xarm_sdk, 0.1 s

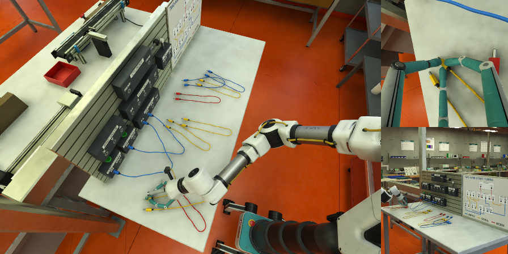R 668 58 13, 64 33 -69, -62 -31 -72, 8, tips 0 -13 200, 9 2 197, -9 2 196. Base. Camera 471 135 899, 14 -47 -87, -95 -32 2
arm.set_servo_cartesian([668.5, 57.5, 13.4, -133.9, 0.3, -63.2])
arm.set_gripper_position(39)
arm.move_thumb(0.0, -13.2, 199.5)
arm.move_index(8.6, 1.5, 196.5)
arm.move_middle(-9.2, 1.5, 196.5)
base.move(0.0, 0.0, 0.0)

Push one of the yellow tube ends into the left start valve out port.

arm.set_servo_cartesian([668.6, 57.2, 12.3, -134.0, 0.3, -63.2])
arm.set_gripper_position(38)
arm.move_thumb(0.0, -13.1, 199.5)
arm.move_index(-11.5, -6.6, 187.5)
arm.move_middle(10.8, -6.5, 187.4)
base.move(-0.1, 0.0, 0.0)
